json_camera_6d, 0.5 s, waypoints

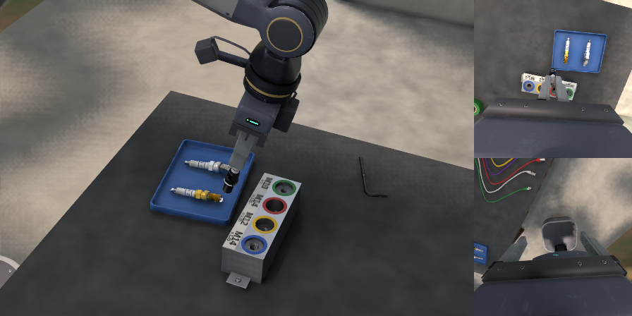R -478 31 676, -4 77 64, -96 15 -24, 110. L 4 -3 962, -28 70 66, 26 -60 75, 9. Camera 751, 3 -77 -64
{"right": {"position": [-0.478, 0.031, 0.676], "rotation": [0.279, 0.622, -0.732, -0.960, 0.151, -0.238], "gripper": 0.110}, "left": {"position": [0.004, -0.003, 0.962], "rotation": [-0.924, -0.381, 0.017, 0.263, -0.605, 0.752], "gripper": 0.009}}

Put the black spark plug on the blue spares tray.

{"right": {"position": [-0.478, 0.032, 0.675], "rotation": [0.279, 0.621, -0.733, -0.960, 0.152, -0.237], "gripper": 0.110}, "left": {"position": [-0.030, -0.037, 1.052], "rotation": [-0.800, -0.571, -0.185, 0.260, -0.607, 0.751], "gripper": 0.000}}
